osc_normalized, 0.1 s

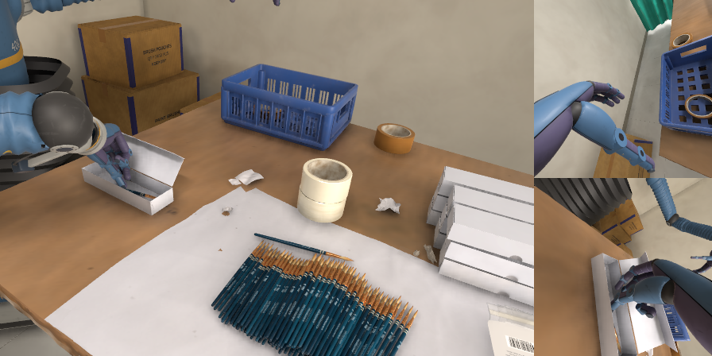R 429 -524 33, 30 18 -94, -1 98 18, 17, tips 15 27 144, 23 69 142, 6 48 142, -8 24 72. L 804 -2 319, 0 0 -100, -100 0 0, 116, tips 15 27 139, 23 -111 142, 6 -111 142, -10 -112 137. Camera 542 -1211 456, 24 82 -53, 97 -23 7

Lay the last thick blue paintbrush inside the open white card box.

[-0.003, -0.005, 0.048, 0.032, -0.030, 0.000, 0.72, 0.000, 0.000, 0.000, 0.000, 0.000, 0.000, 0.000, 0.000, 0.000, 0.000, 0.000, 0.000, 0.001, -0.002, -0.001, 0.000, 0.000, 0.000, -1.00, 0.000, 0.000, 0.000, 0.000, 0.000, 0.000, 0.000, 0.000, 0.000, 0.000, 0.000, 0.000]
